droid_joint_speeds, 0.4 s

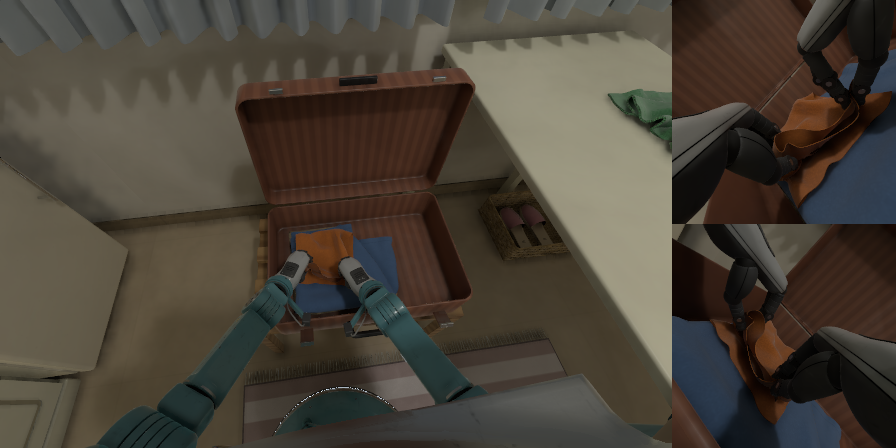R joints 8 -2 -16 72 -18 -7 14, 489 -85 464, 35 10 -93, 90 25 36, 0, tips 13 42 125, 21 50 126, 5 52 125. L joints 24 1 -34 57 -30 -6 38, 528 18 463, 33 -17 -93, -83 43 -37, 0, tips 16 -42 123, 22 -55 125, 5 -53 124. Torso joints 158. Base. Head -10 58. Camera 205 -12 1194, 52 -9 -85, -17 -99 0

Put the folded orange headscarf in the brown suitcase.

[-0.03, 0.04, -0.06, 0.12, 0.05, -0.16, 0.01, 0.95, -0.011, -0.095, 0.044, 0.006, 0.073, 0.028, -0.003, 0.034, 0.015, 0.03, 0.13, -0.24, 0.18, 0.20, -0.25, 0.04, 0.84, -0.010, 0.093, 0.040, 0.005, -0.065, 0.027, -0.002, -0.040, 0.014, 0.000, 0.000, 0.000, 0.000, 0.00, 0.00]
